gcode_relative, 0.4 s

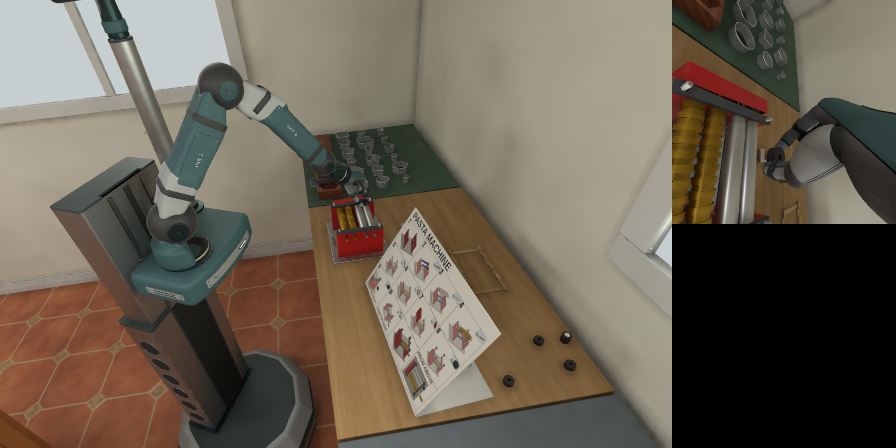R 420 442 163, 39 -5 -92, 21 98 3, 9, tips 17 30 125, 17 62 126, 6 45 62. Base. Camera 695 -523 865, -29 73 -62, 95 31 -8

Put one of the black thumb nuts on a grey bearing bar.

G91 G1 X-1.6 Y61.1 Z-7.7 A-0.2 B0.0 C3.6 S0.0
